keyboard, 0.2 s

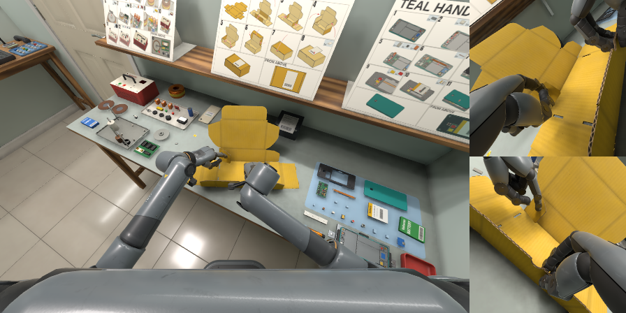R 58 620 320, 2 100 -7, -6 8 100, 0, tips 16 38 123, 24 52 124, 6 51 122, -13 49 120. L -92 633 411, 18 97 18, -68 26 -68, 0, tips 35 -77 94, 30 -110 121, 6 -41 65, -13 -38 60. Base. Head 0 54. Camera 1470, 0 81 59, 100 0 0

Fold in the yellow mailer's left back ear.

L> d8 f4 w8 index 0 -2 -2
